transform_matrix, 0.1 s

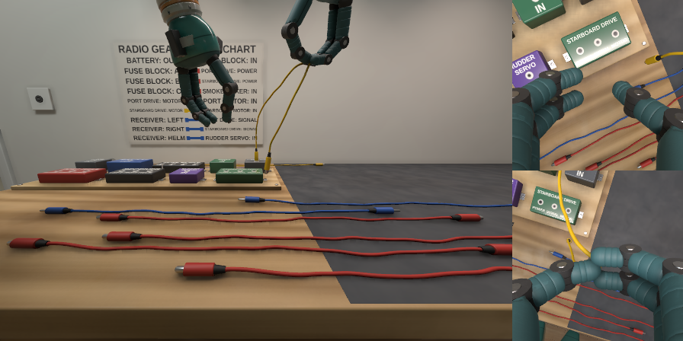R 530 -92 243, 36 13 -92, 34 -94 0, 0, tips 0 -6 129, 12 3 130, -12 4 131. L 542 78 158, 29 -23 -93, -48 -88 7, 26, tips 0 22 146, 12 -21 147, -12 -21 146. Base. Head 0 13. Camera 191 0 126, 98 0 -22, 0 -100 0
right matrix: 0.869 0.343 0.357 0.530 0.317 -0.939 0.131 -0.092 0.380 -0.001 -0.925 0.243; gripper: 0.000; thumb: 0.000 -0.006 0.129; index: 0.012 0.003 0.130; middle: -0.012 0.004 0.131
left matrix: 0.830 -0.479 0.287 0.542 -0.427 -0.875 -0.227 0.078 0.360 0.066 -0.931 0.158; gripper: 0.026; thumb: 0.000 0.022 0.146; index: 0.012 -0.021 0.147; middle: -0.012 -0.021 0.146
base: 0.000 0.000 0.000
head: 0.000 0.219

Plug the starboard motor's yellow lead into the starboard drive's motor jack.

right matrix: 0.874 0.291 0.390 0.522 0.255 -0.956 0.143 -0.096 0.414 -0.025 -0.910 0.245; thumb: 0.000 -0.002 0.126; index: 0.012 0.000 0.129; middle: -0.012 0.000 0.129
left gripper: 0.027; index: 0.012 -0.021 0.146
